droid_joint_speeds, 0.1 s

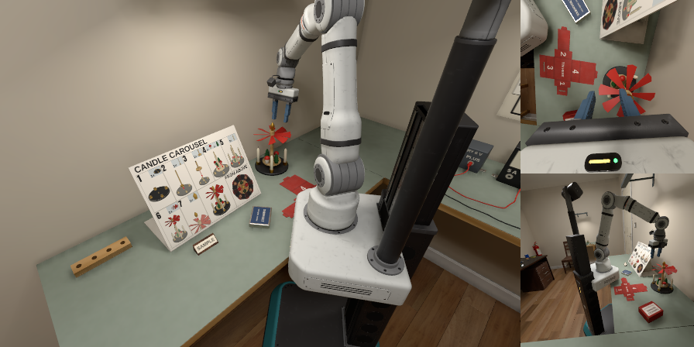R joints 65 13 111 9 62 -136, 269 -377 273, 7 15 -99, 92 -39 1, 44. Torso joints 519. Base. Camera 156 649 725, 15 -80 -58, -98 -18 -1

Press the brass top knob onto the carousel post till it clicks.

[0.03, -0.22, 0.27, 0.00, -0.04, -0.03, 0.60, 0.000, 0.000, 0.000, 0.00]
